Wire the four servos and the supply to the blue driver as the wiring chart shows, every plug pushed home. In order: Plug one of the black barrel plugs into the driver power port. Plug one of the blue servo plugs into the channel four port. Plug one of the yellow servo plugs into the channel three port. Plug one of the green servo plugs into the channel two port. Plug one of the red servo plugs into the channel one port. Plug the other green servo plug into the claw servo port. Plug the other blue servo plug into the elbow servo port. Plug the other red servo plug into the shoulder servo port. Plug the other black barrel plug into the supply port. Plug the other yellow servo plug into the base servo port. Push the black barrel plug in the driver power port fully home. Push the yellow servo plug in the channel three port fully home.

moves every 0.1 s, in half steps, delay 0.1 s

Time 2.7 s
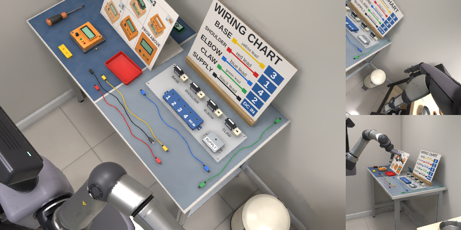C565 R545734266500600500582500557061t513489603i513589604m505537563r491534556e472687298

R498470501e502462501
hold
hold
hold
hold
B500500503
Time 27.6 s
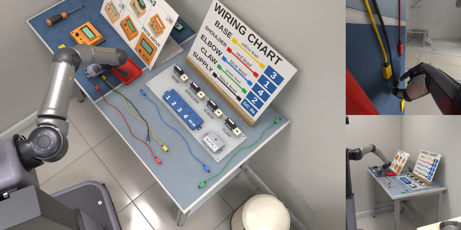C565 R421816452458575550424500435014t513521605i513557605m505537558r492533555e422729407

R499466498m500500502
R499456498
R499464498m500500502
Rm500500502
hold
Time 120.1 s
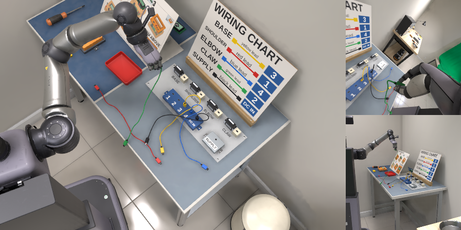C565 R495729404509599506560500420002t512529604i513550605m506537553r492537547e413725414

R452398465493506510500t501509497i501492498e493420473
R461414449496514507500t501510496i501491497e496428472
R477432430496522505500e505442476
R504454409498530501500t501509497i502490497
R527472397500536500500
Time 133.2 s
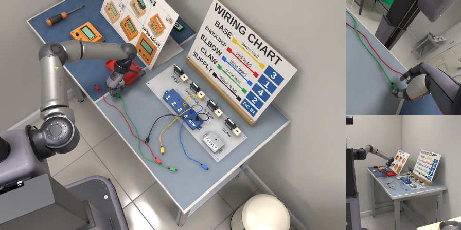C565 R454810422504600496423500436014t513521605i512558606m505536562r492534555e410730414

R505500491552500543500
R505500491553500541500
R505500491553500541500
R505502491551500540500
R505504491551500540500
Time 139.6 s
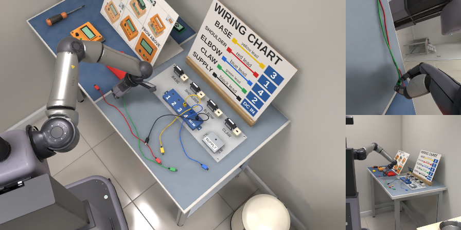C565 R454810421470590530429500429002t513529604i513549605m506538553r492535548e426725414

R526402483477448466500i502490496r500501499
R541390475479448465500r500501499
R552384467482448463500
R560388461482448461500
R566396461487448459500i501490497
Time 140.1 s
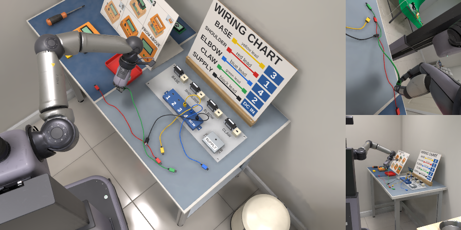C565 R462789416488599508462502408002t513529604i514549605m506538553r492536546e411719412

R567414464490446457500
R569434466494446458500e448506486
R570464475496446457500e453518490
R576494483501448456500e464528495
R589522495504448457500e480536503
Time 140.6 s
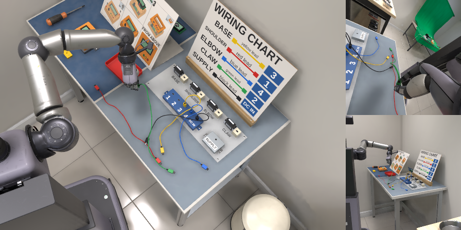C565 R479774410518598504502503400002t513529604i513549605m506538553r492536546e400717408

R604540502509446457500e501542511
R614554509513446458500
R619564513516446459500
R615572514520446460500
R603574512522450463500
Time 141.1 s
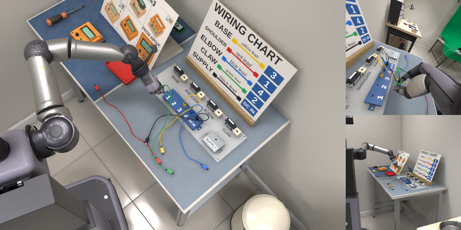C565 R503784413541588524542505409002t513529604i513549605m506538553r492536546e401724411

R579572507519462470500
R553570503515474479500
R529562500508486488500
R511552499
R502532499
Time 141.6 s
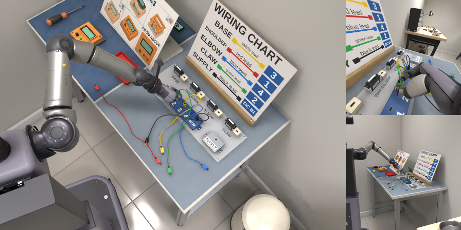C565 R517798415547577543563505423002t513529604i513549605m506538553r492536546e419721414

hold
hold
hold
hold
R497510497501500498500
R497520497499500496500
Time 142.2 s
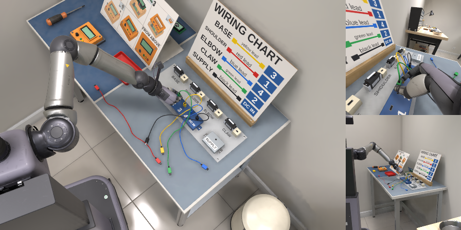C565 R517801415547577543563505423002t513529604i513549605m506538553r492536546e421723414

R497524495497500495500
R499522498497500495500
hold
R498506499
hold
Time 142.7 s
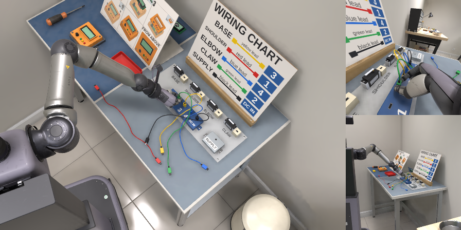C565 R517806415549576542563502423002t513529604i513549605m506538553r492536546e420729415

hold
R499498498
hold
R499498498498500499500t501512496i502488496
Ri502487495
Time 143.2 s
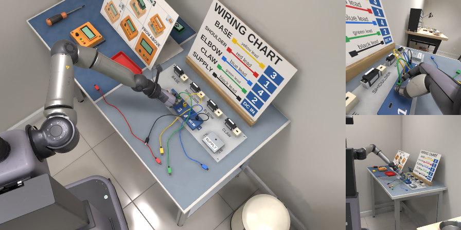C565 R517806415549576542563502423002t513529604i513549605m506538553r492536546e420729415

R498502499498498499500t501513496i502486495
R498504499498498499500
R498508499498500499500
R500508500498500499500
R500508500
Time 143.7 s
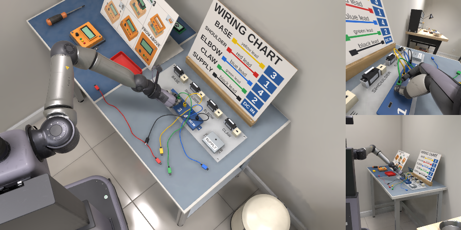C565 R517807415549576542564500423002t513529604i513549605m506538553r492536546e419732415

R500508500
R500510500
hold
hold
hold
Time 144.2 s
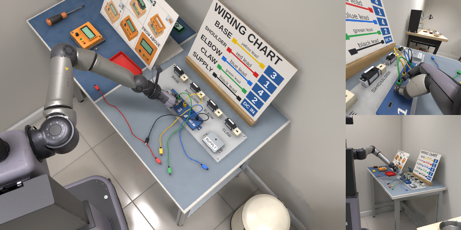C565 R517808415550576541564500423002t514529604i513549605m506538553r492536546e418734415

R499510502495500494500t500520492i503481492r500500501
R497516503491500489500t500523490i504478489
R494518505490500491500i503477489
hold
Ri502477489
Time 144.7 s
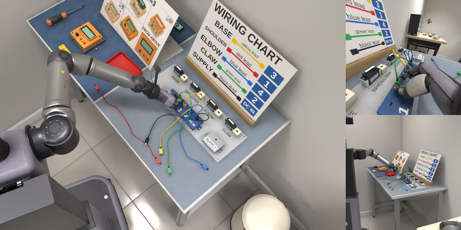C565 R517808415553575539564495423001t515529604i517549605m506538553r492536547e412744414

hold
hold
hold
hold
R498516501500498494500t500524490i505475488r500500499
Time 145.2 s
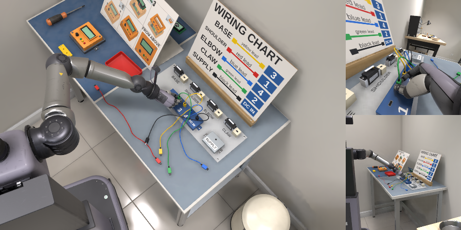C565 R517809415554575538564493423001t515530604i513549605m506538553r492536547e411746414

R496522501499498489500t500524489
R496524501499498489500i505475487
Rt499524489
R498514501
hold
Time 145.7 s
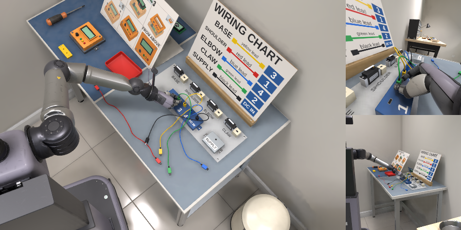C565 R517810415559571539564489424000t516531604i513549606m506538553r492536546e408754411

hold
R500504500t498522490i505474487
R501496498t498517493i504480491
Rt499506498i501493498
R501498498t501500500i500501500
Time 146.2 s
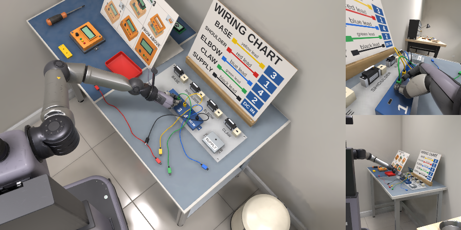C565 R517810415559571539564489424001t515530604i513549605m506538553r492536546e407753412

Rt501499500i500502500
Rt501498500i500503500
Rt500497500i500504500
Rt499494500i500505500m500498503r500499504
Rt497494500m500498504
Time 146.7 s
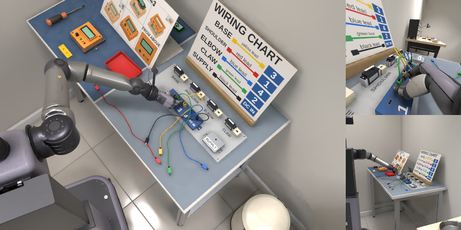C565 R517810415558572538564489424005t516527604i513552606m506538553r492536546e408752412

Rt497496500m500499507r500499504
Rt498499500r500499505
Rm500500502
Rm500500502r500499504
hold
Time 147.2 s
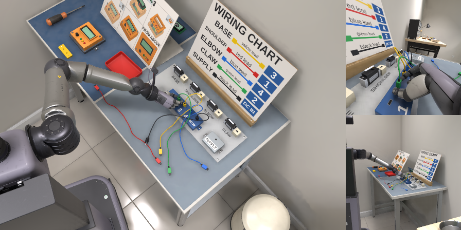C565 R517810415558572538564489424012t513522604i513557606m506536560r492534552e408752412

hold
R492478493t500499500i500501500m500501501
R484460489498502501500m500501501
R478448489492514512500
R475450493487530523500
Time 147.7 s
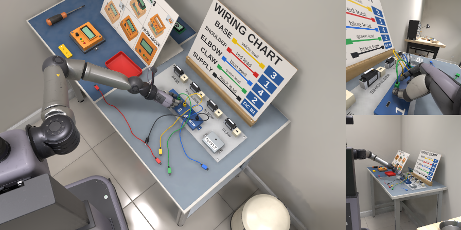C565 R516806414558572537563489423013t513521604i513558606m506537562r492534555e407749412

R467456498482542532500
R459462504480548538500
R447468509481550542500
R436476512485552543500
R424484517489552545500
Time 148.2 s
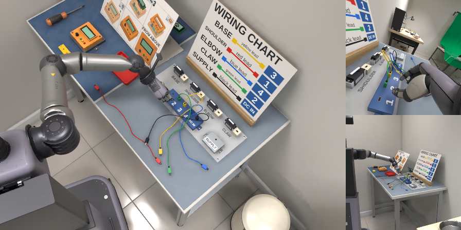C565 R507798414544589510539492408014t513521604i513558606m506537562r492534555e405746412

R415488520491552545500
R407492524494550546500
R401494525498550548500
R392496526502550549500
R388498527504550549500
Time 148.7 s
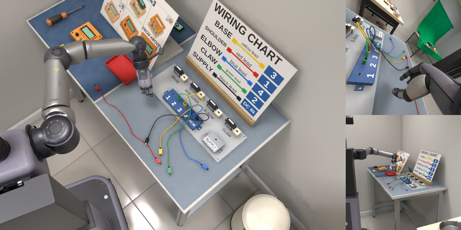C565 R487797418513599494504494400014t513521604i513558606m506537562r492534555e412738414

R383498528508550548500
R384498526513550548500
R382498525517550547500e516436494
R384500524520550546500e522422490
R387500523522550544500e525418487
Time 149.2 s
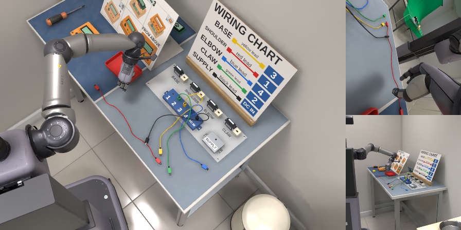C565 R461796424477597504469496405014t513521604i513558606m506537562r492534555e415728414

R392500520525548543500e521430485
R401502518529548542500e515446486
R410506515532550539500e514458488
R421514512533550535500
R435522508535548531500
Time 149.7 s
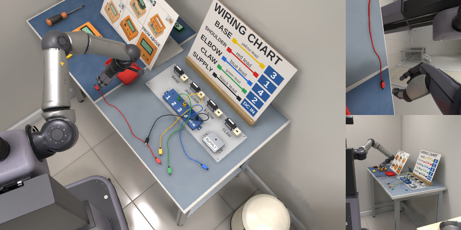C565 R440797429457585531440499420014t513521604i513558606m506537562r492534555e418713411

R453540505527534523500
R470554503515520513500
R483558501
R491550502
R496532499
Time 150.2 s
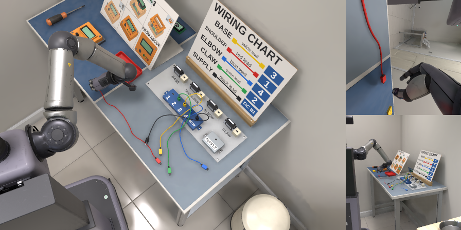C565 R430806431455571554423500436014t513521604i513558606m506537562r492534555e423715412

hold
hold
hold
R498512499
R498524499501498498500
R498534499
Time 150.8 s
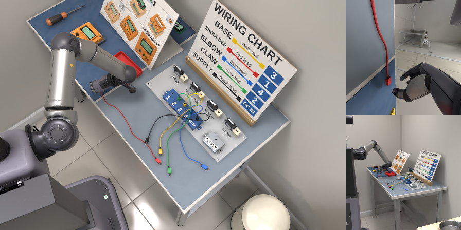C565 R430810431455571554423500436014t513521604i513558606m506537562r492534555e424718413

R498536499
R498528499
R499518498
R499508498
hold
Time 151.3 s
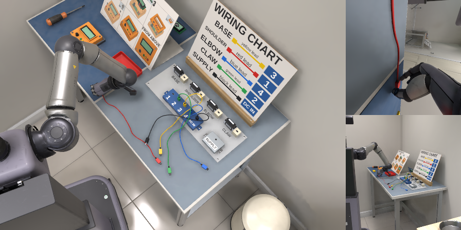C565 R430816431455571554424500435014t513521604i513558606m506537562r492534555e425723414

hold
Ri500499500
R499500498t501507499i501493498
Rt501513497i502486496m500500497r500500498
Rt502517495i503482494
Ri502487496r500500497
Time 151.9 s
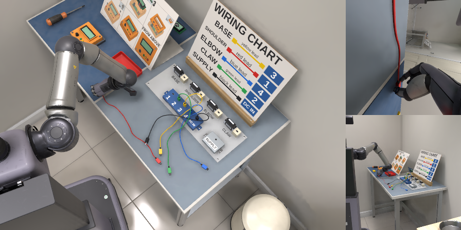C565 R430817431455571554424500436006t513526604i513552604m506537561r492534555e425724414

Rt501506499i501494499m500500497
Rt500504499i500496499r500500498
Rt501506498i501494498m500500497r500500498
Rt501509497i501493497m500500497r500500498
Rt500503499i500497499r500500498
R498490499t500501500i500499500m500500498r500500498
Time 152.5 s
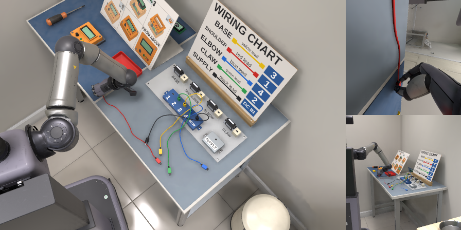C565 R430817431455571554424500435002t513528603i514549604m506537556r492534551e425723414

R498474499r500501498
R500454500493490494500t500502500r500501499
R502440499482474482500m500500501r500501500
R512426495473460471500
R526414491469452464500i500497500
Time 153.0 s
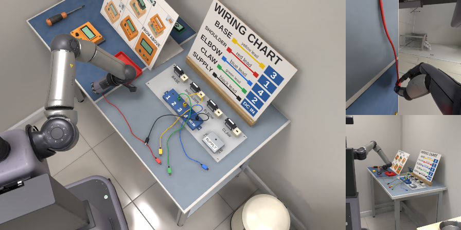C565 R430811431454575549427501431004t513527604i513550604m506537554r492535549e421719413

R543402483470450460500t500504499i500496499
R557394477473450457500t501505499i501495499
R567394470478450456500t501506499i501494498m500501499r500501499
R575396466480450454500t501507498i501493498
R581406466483450453500m500501498
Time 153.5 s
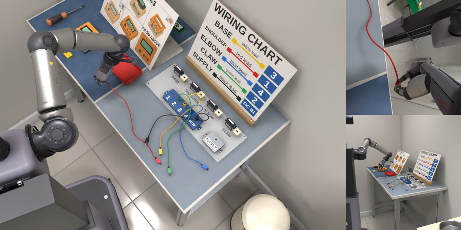C565 R439793427466592519454502411003t513528604i513550605m506537555r492535549e408711409

R583418466488450450500i501492498r500501499
R584440471490450449500t500508498i501491497
R581462474494450450500
R585486480498450449500
R594506486503450449500
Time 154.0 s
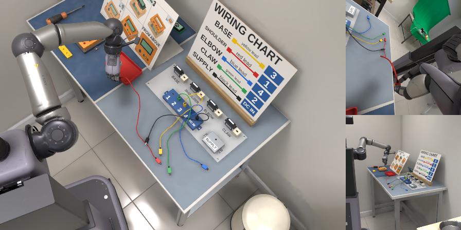C565 R459775420501600503494503400003t512528604i513549605m506538553r492537547e398709405

R607524492507450450500
R618536498509450448500
R625548500513450450500
R629554503519450451500
R622560503523450452500
